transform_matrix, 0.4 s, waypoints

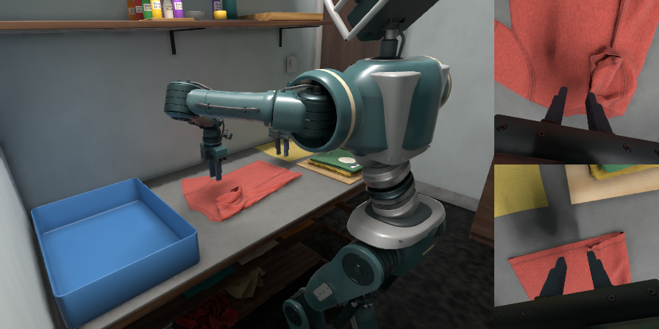R 536 -135 84, -7 -2 -100, -99 -12 7, 34. L 501 234 99, 0 0 -100, -100 -4 0, 30. Base. Camera -380 723 570, 74 -54 -40, -60 -80 -4
right matrix: 0.116 -0.991 -0.067 0.536 -0.993 -0.116 -0.017 -0.135 0.009 0.068 -0.998 0.084; gripper: 0.034
left matrix: 0.036 -0.999 0.003 0.501 -0.999 -0.036 -0.001 0.234 0.001 -0.003 -1.000 0.099; gripper: 0.030
base: 0.000 0.000 0.000

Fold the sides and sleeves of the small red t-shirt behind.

right matrix: 0.117 -0.991 -0.066 0.536 -0.993 -0.116 -0.017 -0.134 0.009 0.068 -0.998 0.084
left matrix: -0.398 -0.917 0.005 0.476 -0.917 0.398 -0.002 0.206 0.000 -0.005 -1.000 0.096
